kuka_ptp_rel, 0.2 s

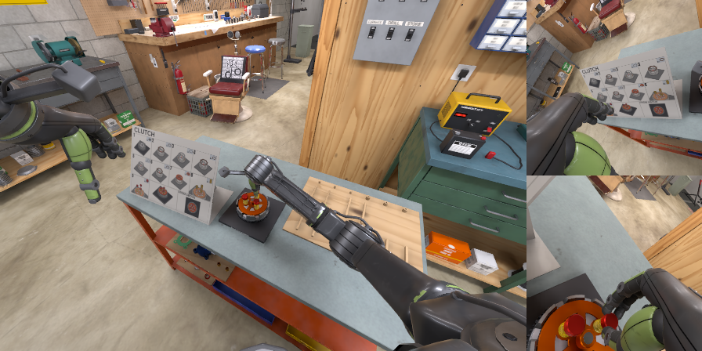R joints 47 12 -43 80 10 -84 51, 611 -105 112, 1 1 -100, 97 -23 0, 13, tips 13 34 123, 25 60 125, 6 63 125, -10 40 61, -21 40 55. L joints 103 53 -66 122 81 -101 65, 424 194 426, 0 -1 -100, -100 0 0, 96, tips 15 12 123, 21 -106 124, 4 -106 125, -13 -107 122, -28 -104 102. Torso joints 462. Base. Camera 106 -17 658, 72 -17 -67, -22 -97 0

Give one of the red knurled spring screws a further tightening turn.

R: PTP_REL {A1 0.76, A2 -2.72, A3 0.25, A4 -2.52, A5 -4.10, A6 -4.25, A7 6.11}
R: GRIP(0.0)
R: SET_thumb({thumb_x 0.9, thumb_y 3.9, thumb_z -2.1})
R: SET_index({index_x -0.4, index_y -2.2, index_z -0.5})
R: SET_middle({middle_x 0.0, middle_y -2.2, middle_z -1.0})
R: SET_ring({ring_x 0.0, ring_y 0.0, ring_z -1.2})
R: SET_little({little_x -0.3, little_y 0.0, little_z -1.1})
